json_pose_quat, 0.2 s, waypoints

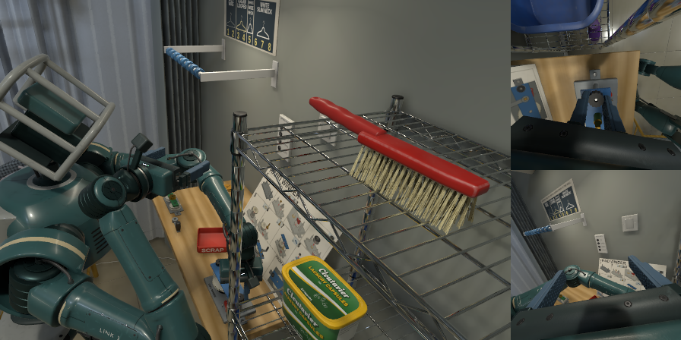R 325 -83 500, 63 77 -7, 77 -63 0, 110. L 463 -94 75, -1 0 -100, -100 5 1, 24. Base. Camera 332 -787 850, 19 86 -47, 98 -19 5
{"right": {"position": [0.325, -0.083, 0.500], "rotation": [0.292, -0.661, -0.313, -0.616], "gripper": 0.110}, "left": {"position": [0.463, -0.094, 0.075], "rotation": [0.002, 0.690, -0.723, -0.003], "gripper": 0.024}, "base": [0.000, 0.000, 0.000]}

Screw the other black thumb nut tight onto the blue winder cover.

{"right": {"position": [0.325, -0.084, 0.500]}, "left": {"position": [0.464, -0.096, 0.075], "rotation": [0.005, 0.502, -0.865, 0.002], "gripper": 0.000}}
